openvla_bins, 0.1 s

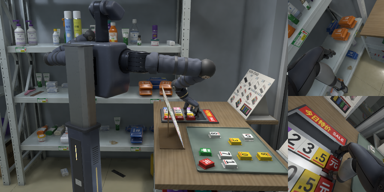R 296 126 1601, -5 97 24, 100 6 -3, 42, tips 15 18 124, 24 75 125, 6 75 125, -10 43 56, -22 41 51. L -287 -234 1820, 0 97 26, -58 21 -79, 96, tips 15 12 123, 21 -106 124, 4 -106 125, -12 -107 122, -28 -104 102. Base. Camera 571, 0 -97 -26

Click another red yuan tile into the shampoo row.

128 129 129 127 129 123 70 128 128 128 128 128 128 128 128 128 128 128 128 128 128 128 128 128 128 128 128 128 255 128 128 128 128 128 128 128 128 128 128 128 128 128 128 128 128 128 128
